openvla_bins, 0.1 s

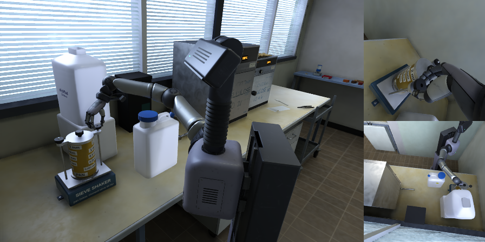R -380 22 1041, -5 91 41, -58 31 -75, 28, tips 13 18 105, 18 59 105, 3 59 105, -11 52 102. Base. Camera 769, 5 -91 -41

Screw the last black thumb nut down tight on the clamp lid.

128 129 129 129 133 130 41 129 129 128 128 127 128 128 128 128 128 128 128 128 128 128
